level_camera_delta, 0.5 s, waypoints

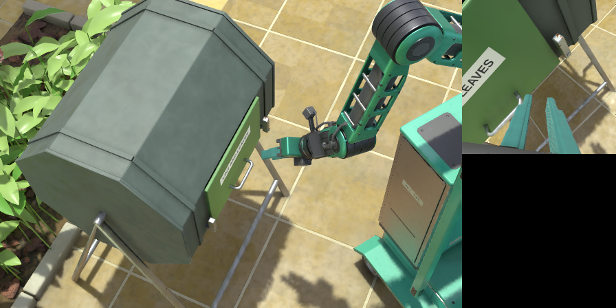R 15 1622 984, -57 75 33, 82 52 24, 23. Camera 1822, -5 85 52, 100 6 0

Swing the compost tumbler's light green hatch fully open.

R455494440453552512500
